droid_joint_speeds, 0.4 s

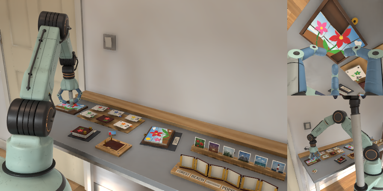R joints -32 31 91 -7 49 108, 442 284 840, 0 0 -100, 30 -95 0, 47, tips 0 -31 133, 27 16 133, -27 16 133. Torso joints 182. Base. Camera -587 -695 1427, 83 43 -36, 47 -88 3

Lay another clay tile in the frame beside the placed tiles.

[-0.15, -0.07, 0.17, -0.04, -0.09, -1.37, 0.67, 0.000, 0.000, 0.000, 0.000, 0.000, 0.000, 0.000, 0.000, 0.000, 0.000, 0.000, 0.000, 0.000]
